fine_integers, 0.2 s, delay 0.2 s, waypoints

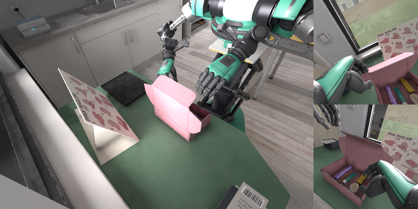R 486 -53 129, 7 48 -87, 97 18 18, 28, tips 15 25 124, 21 69 125, 4 68 125, -13 69 122, -28 71 109. L 534 142 262, 27 -26 -93, -96 -4 -27, 29, tips 15 -25 124, 21 -68 125, 4 -70 125, -12 -69 122, -28 -70 109. Base. Camera 934 382 643, -43 -56 -71, -73 67 -9
48590,-5333,12903,-17560,-22063,-6314,2838,1478,2490,12433,2108,6868,12534,384,6786,12526,-1269,6870,12177,-2787,7090,10918,53440,14220,26219,-21815,21764,-5970,2886,1486,-2515,12397,2069,-6806,12526,439,-6997,12510,-1223,-6896,12195,-2755,-7039,10946,0,0,0

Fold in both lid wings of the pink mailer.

51007,-9256,15512,-18442,-20441,-6515,2913,1451,2501,12433,2106,6875,12518,386,6804,12532,-1267,6876,12174,-2792,7105,10919,54341,18897,24736,-23520,22094,-7075,2789,1524,-2552,12472,2183,-6906,12651,446,-6855,12515,-1221,-6901,12192,-2754,-7054,10947,-2,10,1
